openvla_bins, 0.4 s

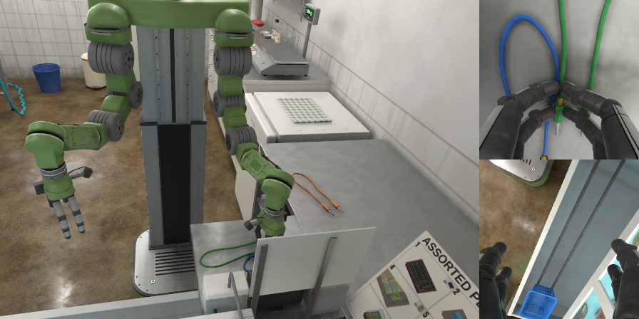R -492 159 977, -8 83 56, 62 48 -62, 126, tips 18 -74 147, 18 74 147, -18 74 147, -18 -74 147. L 87 278 1091, -8 83 55, -40 -54 75, 0, tips 18 8 146, 18 -8 146, -18 -12 146, -18 12 147. Base. Camera 1694, 8 -83 -55

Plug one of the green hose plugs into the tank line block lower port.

128 128 128 128 128 128 255 128 128 128 128 128 128 128 128 128 128 128 128 128 128 128 128 128 128 12 128 132 130 128 120 131 128 124 131 128 131 130 128 128 128
